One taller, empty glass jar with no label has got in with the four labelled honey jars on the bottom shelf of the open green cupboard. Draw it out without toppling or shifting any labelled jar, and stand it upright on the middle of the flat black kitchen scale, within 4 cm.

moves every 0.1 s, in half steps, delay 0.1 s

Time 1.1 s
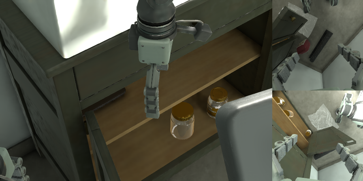C548 R501664396500600500482500402116e585601414 L442662325500600500483500402116e462613244

hold
R504510508503502503500
R508528518506506507500
R513550535510512512500
R518570549516516519500
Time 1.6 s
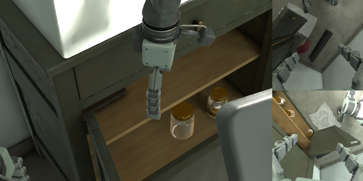C548 R503668399496600503479502402116e587603413 L442662325500600500483500402116e462613244

R521582557519520522500
R522586560521520523500
R522588560521520523500
R523588558521520523500
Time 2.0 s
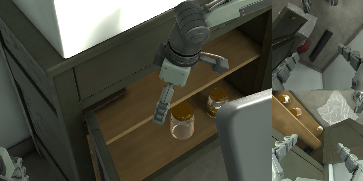C548 R507687412482596519464512408116e598601408 L442662325500600500483500402116e462613244

R522588555521520523500
R522588555521522523500
R523592553521522523500
R521592553523520524500
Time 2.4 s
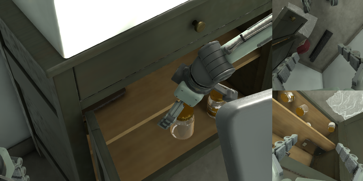C548 R513707424470588538447518417116e600602408 L442662325500600500483500402116e462613244

R520592550523520524500
R520592550521522523500
R520594550521522523500
R518596548523522524500
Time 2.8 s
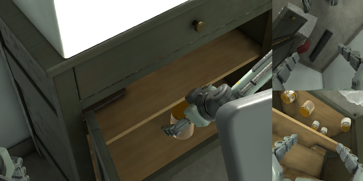C548 R517728435463574556431519430116e597618416 L442662325500600500483500402116e462613244

R519596546523522524500
R518596543521522523500
R518596543521520523500
R519598541521520523500
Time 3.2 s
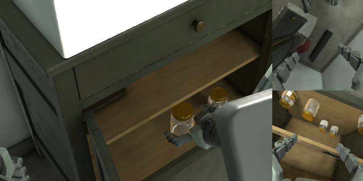C548 R521749445462557573418516445116e582638423 L442662325500600500483500402116e462613244

R519598539521522523500
R520598537521522523500
R521600536519522522500
R519600535519522522500e444628445
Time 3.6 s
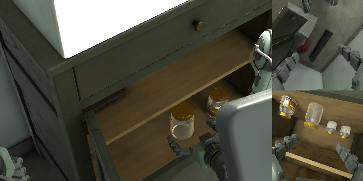C548 R525771454465537586409508460116e565664421 L442662325500600500483500402116e462613244

R515584527517520517500
R511560517512514513500
R511534511506510507500
R509514505
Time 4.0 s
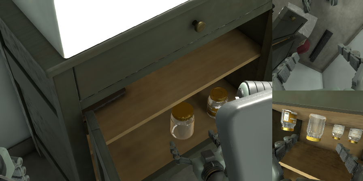C548 R528787459471522593404500470116e556688409 L442662325500600500483500402116e462613244

R504502501
hold
hold
R498504510e508506496
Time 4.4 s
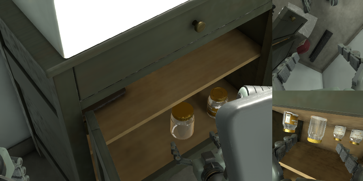C548 R528788459473522594404500472116e556690408 L442662325500600500483500402116e462613244

R495510526e514512492
R492516544e507518488
R488520562
R484518565
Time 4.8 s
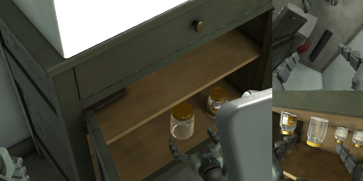C548 R527791467473522594404500472116e557692406 L442662325500600500483500402116e462613244

R485514556
R485510552
R485506550499500502480e497528475
R485504546e502530471
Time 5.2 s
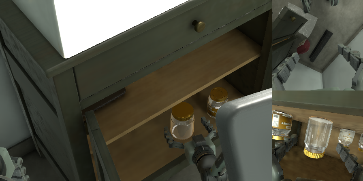C548 R523793481473522594404500472116e555700399 L442662325500600500483500402116e462613244

R487504540e500532466
R495502526e500526472
R501502509
hold
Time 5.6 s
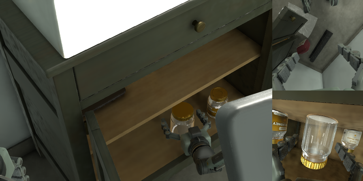C548 R522794487473522594404500472100e555705393 L442662325500600500483500402116e462613244

R498500499500500500460
R499500502501500498460
R499500502500500500460
R500500500500500500460
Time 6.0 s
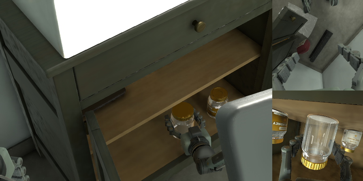C548 R522794487473522594404500472074e555706393 L442662325500600500483500402116e462613244

R501500498500500500490
R500496500500500500490
R500490500500500500490
R499480502
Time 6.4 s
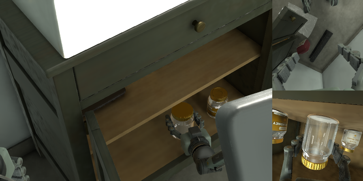C548 R522794487473522594404500472074e555705393 L442662325500600500483500402116e462613244

R499476502
R500480500
R500490500
hold
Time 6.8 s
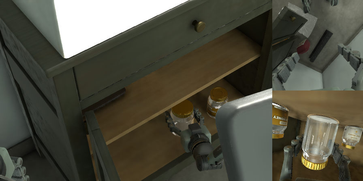C548 R522790487473522594404500472074e558699400 L442662325500600500483500402116e462613244

hold
hold
hold
R505496481
R512490457
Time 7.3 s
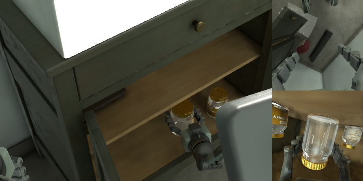C548 R522789487473522594404500472074e558699401 L442662326500600500483500402116e462613244

R522484431
R525478411
R522470401500498500500
R512458404502494501500
